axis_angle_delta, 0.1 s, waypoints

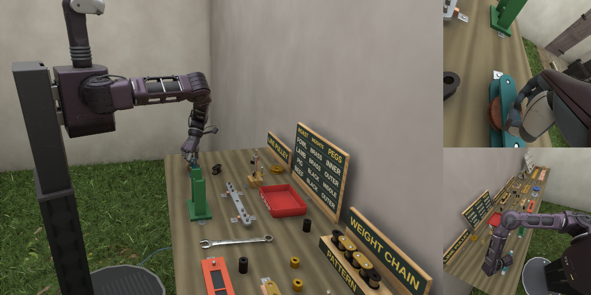R 412 -78 39, 0 0 -100, -83 -56 0, 6, tips 16 25 90, 15 51 91, 6 37 53, -8 35 48, -18 34 43. Base. Camera -119 -1154 593, 49 79 -37, 85 -53 0

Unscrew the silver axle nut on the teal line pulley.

position: 0.0 -0.1 -0.1; rotation: 0.00 0.00 1.00 31.0; gripper: 0.0; thumb: 0.0 1.0 -0.4; index: 0.2 -1.0 -0.5; middle: 0.0 0.0 0.0; ring: 0.1 -0.1 0.0; little: 0.0 0.0 0.0
base: 0.0 0.0 0.0
